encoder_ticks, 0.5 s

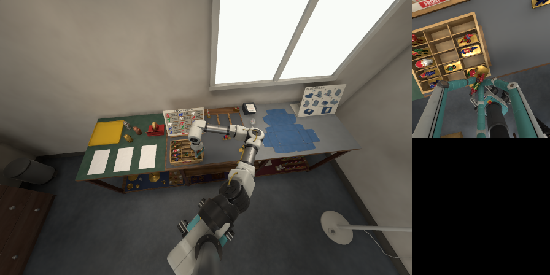R joints 51 71 -55 112 -104 92 30, 419 -327 144, 1 -2 -100, -99 -13 0, 8, tips 0 -19 202, 6 3 199, -6 3 199. Torso joints 390. Base. Head -44 58. Camera 42 -59 1141, 38 -36 -85, -69 -72 0
2627,2857,1427,3325,867,3095,2386,8,0,-19,202,6,3,199,-6,3,199,390,0,0,2048,1549,2708

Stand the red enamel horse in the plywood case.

2661,2673,1437,3221,794,3184,2907,0,0,-10,200,4,-4,197,-4,-3,198,390,0,0,2048,1551,2709
